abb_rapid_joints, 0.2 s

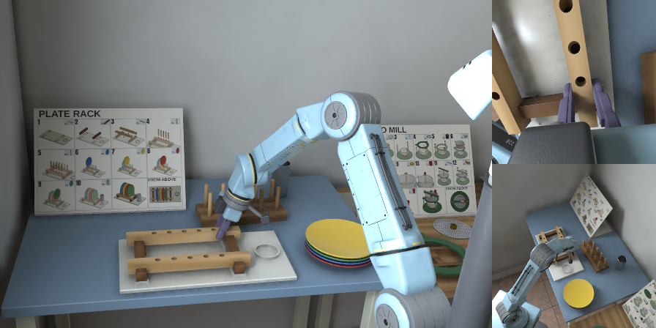R joints 30 36 19 102 5 40 -87, 596 -88 899, 24 29 -93, 76 -65 -1, 23. Torso joints 467. Camera -153 886 1638, 52 -75 -40, -80 -60 6
MoveAbsJ [29.7,36.2,19.0,102.5,5.2,40.3,-86.8], vmax, fine, tool0;
g_MoveTo 23.3;
Set_torso [466.6];

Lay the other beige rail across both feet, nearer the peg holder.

MoveAbsJ [29.7,36.0,19.0,102.9,5.4,39.4,-86.6], vmax, fine, tool0;
g_MoveTo 0.0;
